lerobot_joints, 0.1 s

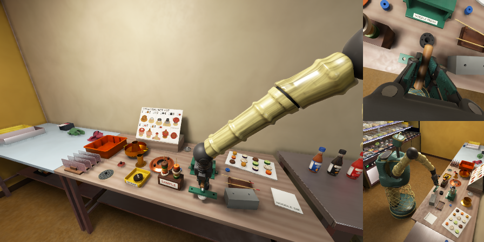R joints 148 22 27 128 -82 -42 102, 638 -165 948, 32 -14 -94, -38 -93 1, 18. Torso joints 559. Base. Camera 143 -8 1451, 94 -8 -32, -8 -100 0
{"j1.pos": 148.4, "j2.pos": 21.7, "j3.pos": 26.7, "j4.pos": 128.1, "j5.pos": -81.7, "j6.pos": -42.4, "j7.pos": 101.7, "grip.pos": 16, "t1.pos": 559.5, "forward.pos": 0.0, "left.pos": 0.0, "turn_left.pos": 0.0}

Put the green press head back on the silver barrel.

{"j1.pos": 151.1, "j2.pos": 24.4, "j3.pos": 29.0, "j4.pos": 125.4, "j5.pos": -75.5, "j6.pos": -47.0, "j7.pos": 94.4, "grip.pos": 9, "t1.pos": 559.6, "forward.pos": 0.0, "left.pos": 0.0, "turn_left.pos": 0.0}
